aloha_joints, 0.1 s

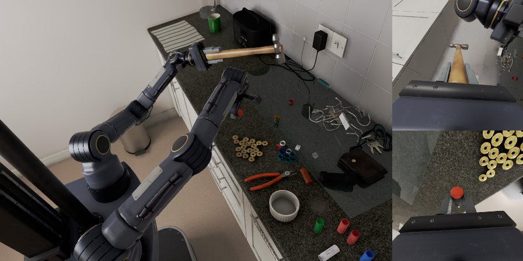R joints -24 80 43 24 -49 81 -93, 623 173 93, 9 28 -96, -71 -65 -26, 28. L joints 56 95 127 74 132 -53 -149, 637 304 288, 59 -76 28, 17 -22 -96, 32. Torso joints 526. Camera 307 -559 844, 13 68 -72, 92 -35 -17
[0.984, 1.666, 2.223, 1.286, 2.305, -0.926, -2.595, 0.29, -0.421, 1.397, 0.752, 0.416, -0.851, 1.411, -1.627, 0.26, 0.526]

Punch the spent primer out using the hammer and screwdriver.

[0.978, 1.683, 2.235, 1.288, 2.315, -0.919, -2.611, 0.00, -0.419, 1.428, 0.775, 0.369, -0.797, 1.461, -1.538, 0.00, 0.526]
